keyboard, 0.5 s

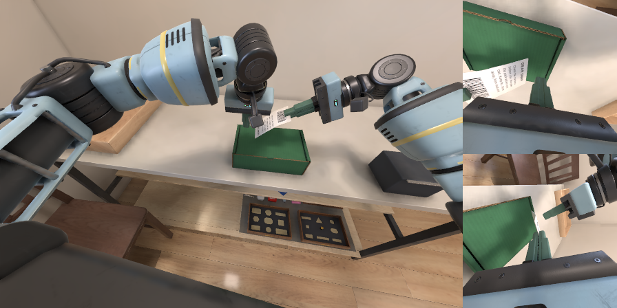R 161 246 373, -86 50 11, -50 -86 6, 0. L 45 282 379, 3 94 34, -99 -1 13, 0. Base. Camera 428, 0 74 67, 100 0 0

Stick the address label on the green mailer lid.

R> d8 f54 s1 x1 L> d8 f6
